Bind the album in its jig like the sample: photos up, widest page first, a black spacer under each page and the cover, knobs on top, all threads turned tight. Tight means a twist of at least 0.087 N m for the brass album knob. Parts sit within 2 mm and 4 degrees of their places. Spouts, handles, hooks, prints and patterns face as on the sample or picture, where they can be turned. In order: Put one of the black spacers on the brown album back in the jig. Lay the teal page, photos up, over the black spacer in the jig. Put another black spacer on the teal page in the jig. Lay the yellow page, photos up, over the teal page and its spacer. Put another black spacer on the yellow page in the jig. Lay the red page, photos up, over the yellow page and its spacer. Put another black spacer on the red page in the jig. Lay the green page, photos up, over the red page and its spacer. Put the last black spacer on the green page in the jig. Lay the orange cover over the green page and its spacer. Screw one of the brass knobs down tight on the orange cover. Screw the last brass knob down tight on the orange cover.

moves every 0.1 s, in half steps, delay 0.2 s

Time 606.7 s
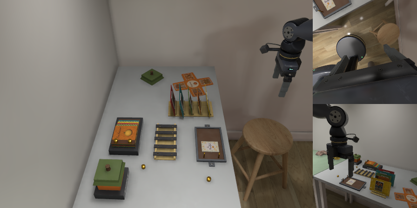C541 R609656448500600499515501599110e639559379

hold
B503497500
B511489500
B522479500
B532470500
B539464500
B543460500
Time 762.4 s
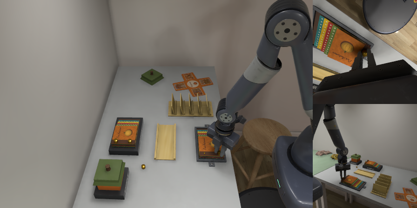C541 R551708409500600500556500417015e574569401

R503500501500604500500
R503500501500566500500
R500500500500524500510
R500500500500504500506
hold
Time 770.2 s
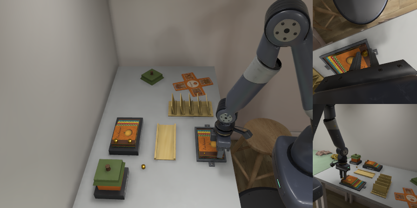C541 R551708409500600500488500401022e574569401

hold
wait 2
R500500500500454500500
R500500500500406500500
R500500500500388500500
R503498501500390500500
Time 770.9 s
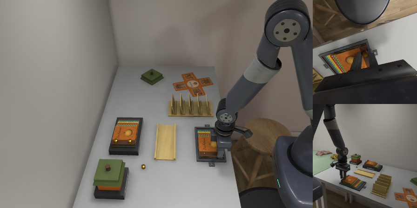C541 R551708409500600500511500401022e574569401

R503498501500388500500
R500500500500388500500
R500500500500388500500
R500500500500388500500
R502498499501388502500
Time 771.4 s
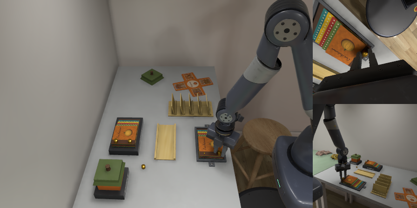C541 R551708409501600500592499460022e574569401

R502498499501388502500
R503500501500388500500
R501500502499388498500
R500500500500388500500
R500500500500388500500
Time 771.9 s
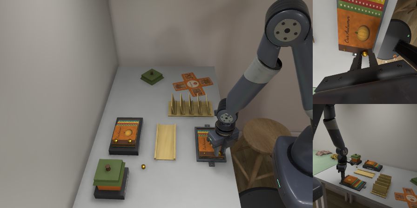C541 R551708409500600500580500559022e574569401

R502498499502388499500
R503498501500388500500
R500500500500390500500
R500500500500390500500
R500500500500388500500
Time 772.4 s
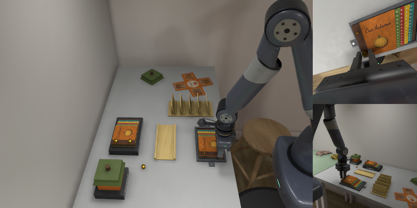C541 R551708409500600500489501599022e574569401

R503498501500388500500
R503498501501386502500
R500500500501388502500
R500500500500388500500
R500500500502388499500
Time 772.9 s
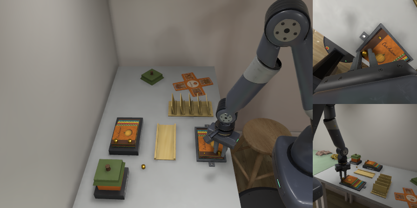C541 R551708409500600500408500540022e574569401

R503498501500388500500
R502498499500388500497
R500500500500388500500
R500500500500394500500
R501500502500434500500
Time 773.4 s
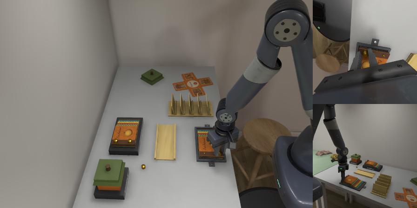C541 R551708409500600500419500441019e574569401

R503498501501476502500
hold
R502500499500500500481
R500500500
hold
